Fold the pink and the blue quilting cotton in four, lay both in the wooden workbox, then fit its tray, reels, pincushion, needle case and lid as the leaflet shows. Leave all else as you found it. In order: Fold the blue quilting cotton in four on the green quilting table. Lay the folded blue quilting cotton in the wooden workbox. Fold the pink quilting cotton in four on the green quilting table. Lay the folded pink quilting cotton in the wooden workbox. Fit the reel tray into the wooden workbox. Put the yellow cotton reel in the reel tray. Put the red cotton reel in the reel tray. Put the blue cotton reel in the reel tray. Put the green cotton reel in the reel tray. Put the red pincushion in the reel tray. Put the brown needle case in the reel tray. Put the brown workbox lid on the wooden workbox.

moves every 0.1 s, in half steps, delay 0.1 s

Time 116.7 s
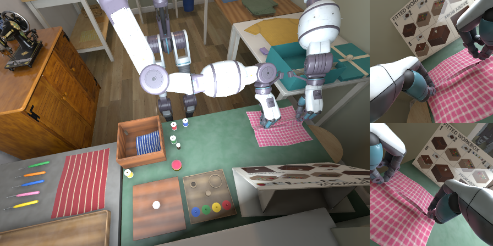C557 R586677361500600500523500403000t521550652i526566655m508554585e464617379 L629677368500600500491500600000t522450651i525434653m509444579e636566493

R500494503t501498500i500502500m500500501 L500484500
R497484506t500498500i499503500m500500506 L500466500
R496478507t500493500i499508500m500500508 L500456500
R496482507t500490501i498510500m500500508 L499460501
R497488506t500489501i498512500 L500472500
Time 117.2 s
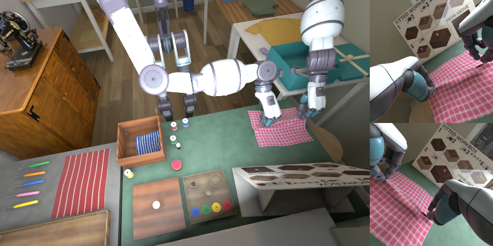C557 R585674362500600500523500403000t521546652i525569655m508554589e463617378 L629672368500600500491500600000t522450651i525434653m509444579e637561493

Rt500489501i498511500
Rt500489500i498511500
Rt500489500i498511500
Ri499508500 L500500500
hold
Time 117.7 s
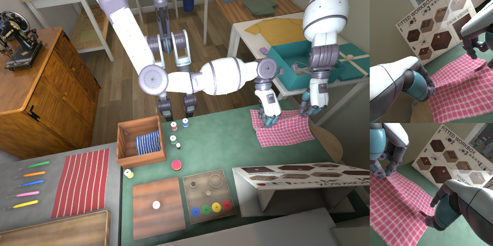C557 R585673363500600500523500403021t521529653i522587655m508554593e463617378 L629668368500600500491500600000t522450651i525434653m509444578e638557493

Rt501498500
R500500500 L499498501
hold
L500500500
hold
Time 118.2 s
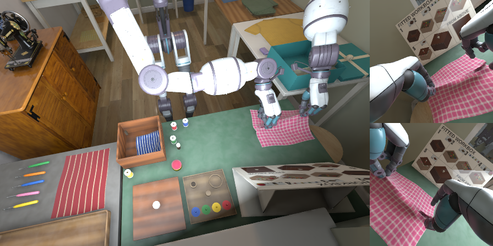C557 R585673363500600500523500403027t521525653i522591655m508554593e463617378 L629668368500600500491500600000t522450651i525434653m509444578e638556493

hold
R507508470 L500514500
R516518439e511484492 L500528500
R520524424e517480492 L500538500
R520524429e518482496 L501536499
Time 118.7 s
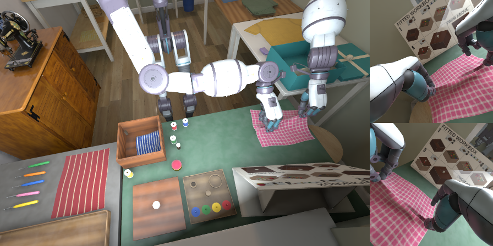C557 R586675357499600500523500403027t522525653i522591655m508554593e464615377 L629671369500600500491500600000t522450651i525434653m509444578e637560493

R513528451e513492501 L500536500
R506530475 L499532501
R501532493 L499520501t501486495i502514494m500500502
R501530496 Lt500498499i500502499m500502508
R503518486 Lt499507502i499493502m500501509
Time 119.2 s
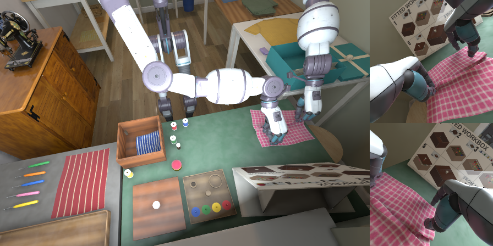C557 R589682346499600500523500403027t522525653i522591655m508554593e468614378 L629679368500600500491500600000t522450651i525434653m509444579e636568493

R503508475 Lt499508502i499493502m500501510
R504504467t500501500 Lt499511502i498489502
R506500469 L500498500t500503500i500497500m500500505
R501480482i500500499e501484484 L501496499t500504500i499497500
R499458499e493474473 L501494499t501500500i500501500
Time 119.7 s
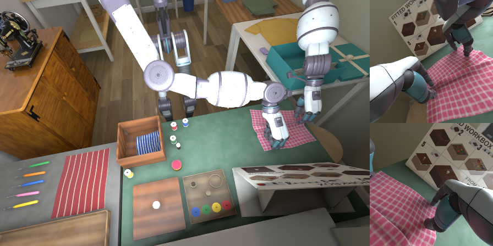C557 R591684340500600500523500403027t522525653i522590655m508554593e470613379 L629679368500600500491500600004t521459653i524424655m509445592e636568493

R494452525e487480476 L500492500t500504500i499496500
R490464549t500499500i500501500e484498490 L499492501t500501500i500499500
R486480568e483514500 L499494501t500504500i500496500
R486490579e484520507 L500494500t500501500i500499500
R484496583t500499500e487522513 L500494500t500504500i499496500
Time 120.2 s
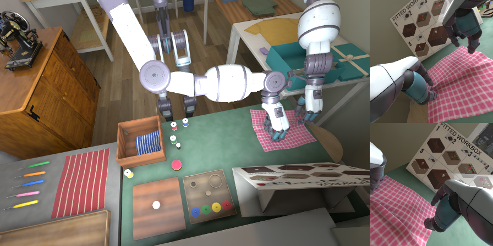C557 R589675348500600499523499403027t522525653i522591654m508554593e466610374 L629677368500600500491500600008t521462653i523422655m509445593e636566493

R484498578e492522514 L500492500t500501500i500499500
R490498549 L500492500t500504500i499496500
R497500520 L499494501t500506500i499494499
L500496500t500509500i499491499
Lt500509500i499491500
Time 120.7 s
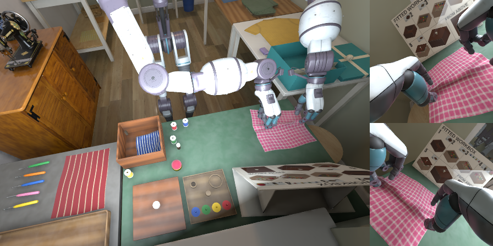C557 R586674363500600499523499403028t521524653i522591654m508554593e464615377 L629675368500600500491500600015t521467653i523417655m509445593e637564493

hold
hold
R500520503500508500500 L501510493500512500500
R500540503500516500500 L503520489500524500500
R501544504500514500500 L503526489500520500500
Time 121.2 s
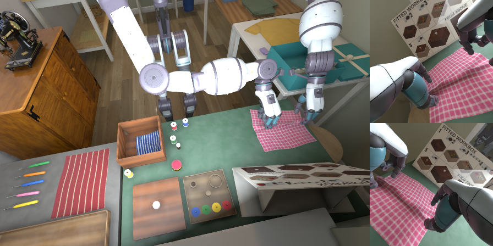C557 R586675363500600500521500402028t521524653i522591654m508554593e465615378 L629675368500600500494500600028t521475653i522409655m509445593e637565493

R503532500500506500500 L503524492
R500528500e503502506 L500526497500502500500
R497524500 L499524499
R500514500 L500516500
hold
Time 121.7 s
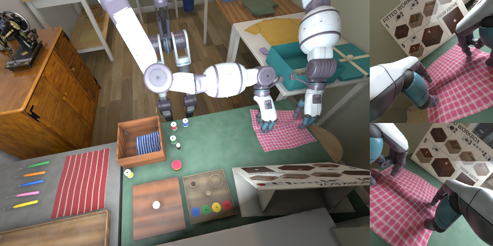C557 R586684364500600500515500401028t521524653i522591654m508554593e466618382 L630682366500600500503500600028t521476653i522409655m509445593e635572491

R500508500
Ri499501501
hold
Rt501499501
hold
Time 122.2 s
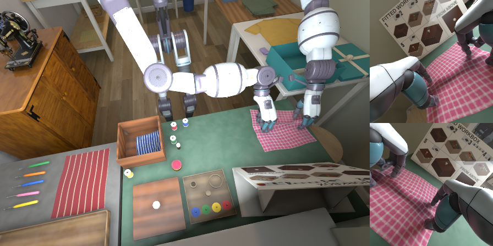C557 R586684364500600500515500401027t521525653i522591655m508554593e466618382 L630683366500600500503500600028t521476653i522409655m509445593e635572491

L503500497
Rt501498500
hold
Rt501497500
Ri499502500
Rt501501500i500498500 Lt500497500i500503500
Rt501505499i501494499m500500498 Lt501494499i501506499m500500498
Rt501509499i501491499m500499496 Lt500498500i500502500m500501500
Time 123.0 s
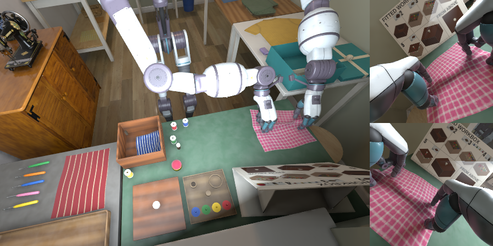C557 R586684364500600500515500401027t521525653i522591655m508554593e466618382 L630683366500600500503500600028t521475653i522409655m509445593e635572491

Ri501490499
Rt501512498i502487497m500500496 Lt500499500i500501500m500500501
Rt501514498i502485497m500500496 Li500504500
Rt500509498i501491498m500500496 Lt500500501i500502500
Rt500503500i500499501m500500496 Lt500499500i500501500
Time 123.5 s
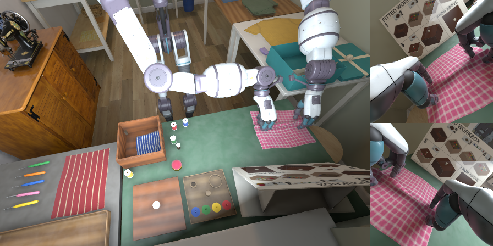C557 R586684364500600500515500401011t522535652i524579653m509553588e466618382 L630683366500600500503500600023t521472653i522412655m509446593e635572491

Rt500499501m500500496 Lt500493499i501506499m500500498
Rt500497502i500503502m500500496 Lt500497500i500502500m499500500
Ri499504502m500501498 L500502500t500498500i500503500
Rm500502500 Lt500494499i501507499m500500498
Rt499497501m500501501 Lt500499500i500502500m500500501
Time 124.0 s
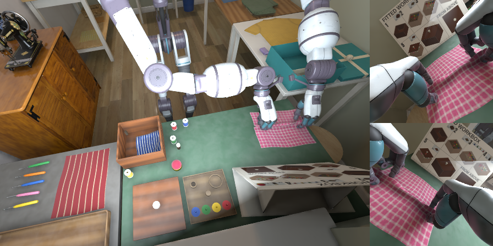C557 R586684364500600500515500401002t522541652i524574653m509554581e466618382 L630683366500600500503500600016t522468653i523417655m508446592e635572491

Rt499496501i499505501m500500505 Lt500499500i500501500
Rt499494501i499507501m500500505 Lt500496499i500504499m500500499
Ri499507501m500500504 Lt500502500i500499500m500500501
R499508499t500499501i500502501m500500507 Lt500497500i500503500m500500499
Rt500504500i500497500m500500504 Lt500502501i500497501m500500501
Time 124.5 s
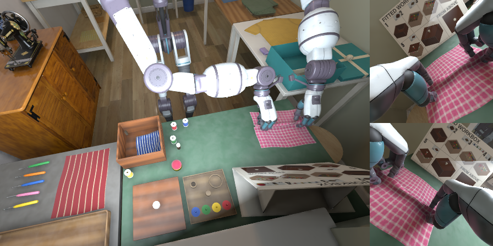C557 R586684364500600500515500401007t522539652i524577654m509554586e466618382 L630683366500600500503500600009t522464652i524422654m508446591e635572491

Rt501508499i501493499m500500499
Rt501509498i501492498 Lt500494499i501506499m500500499
Rt500505499i501495499m500500496 Lt500499500i500501500m500500501
Rt500501500i500500501m500500496 Lt500498500i500501500
Rt500503500i500499500m500500496 Lt500494499i500505499m500500498
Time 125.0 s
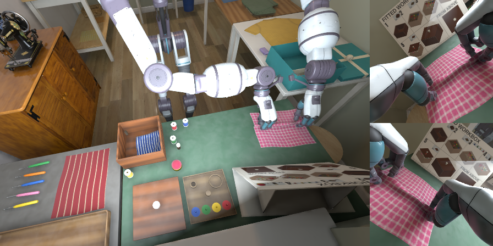C557 R586684364500600500515500401000t522545651i525570652m509554587e466618382 L630683366500600500503500600006t522461652i524424654m508446592e635572491

Ri500498500m500500496 Lt500499501i500501501m500499500
Rt500502500i500499500m500500496 Lt500499500i500501500
Rt500501500i500501501 Lt500494498i501506498m500500498
Rt500504499i500498500m500501498 Lt500499500i500502500m500500501
Rt500505499 Lt500499500i500501500
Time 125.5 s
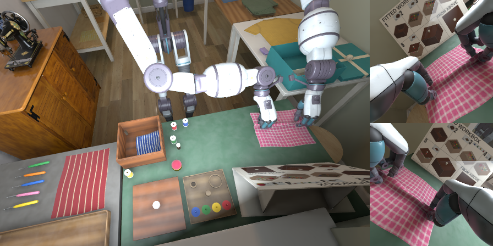C557 R586684364500600500515500401000t522546652i525569653m509554581e466618382 L630683366500600500503500600002t522458652i524426654m508445592e635572491

Rt500504499m500501499 Lt501494499i501505499m500500499
Rt500502500 Lt500502501i500499501m500500501
Rt500501500i500501500 Lt500501501i500498501
Rt500500501i500502501m500500501 Lt500496499i500504499m500500499
Rt500504499i500498499m500499502 Lt500499500i500501500m500500501
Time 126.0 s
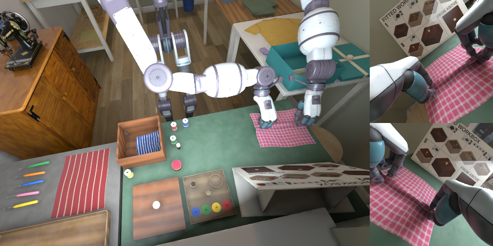C557 R586684364500600500515500401000t522547652i525568653m509556580e466618382 L630683366500600500503500600000t522457653i524428655m508446593e635572491

Rt501508498i501493498 Lt500498500i500501500m500501500
Rt501510497i501491497m500500499 Lt500494498i501505498m500500498
Rt501509497i501492497 Lt501487496i502513495m500501496
Ri501493498m500501498 Lt501490497i502510497m500500496
Rt501507498 Lm500500496
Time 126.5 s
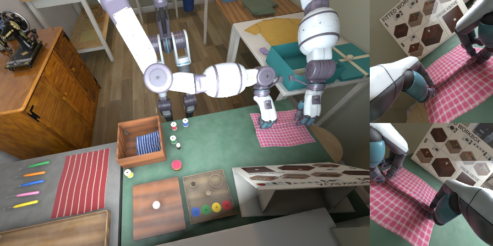C557 R586684364500600500515500401000t522548652i525568653m509555580e466618382 L630683366500600500503500600000t522452652i525432653m508446590e635572491

Rt501514495i502487495 Lt502484494i503515494m500500496
Rt502520492i503481492 Lt502479492i503520491m500500496
Rt502521492 Lm500500496
Li504520491m500500496
Ri504480492 Lm500500496
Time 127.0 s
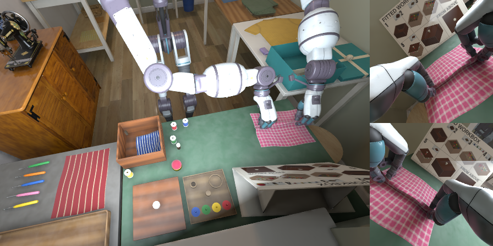C557 R586684364500600500515500401000t522548652i525567653m509556579e466618382 L630683366500600500503500600000t522452652i525433653m508446584e635572491

Lt502478491
Rt503522491 Lm500499498
Ri501480491 Lm500498498
Lt501479492i501521491
hold
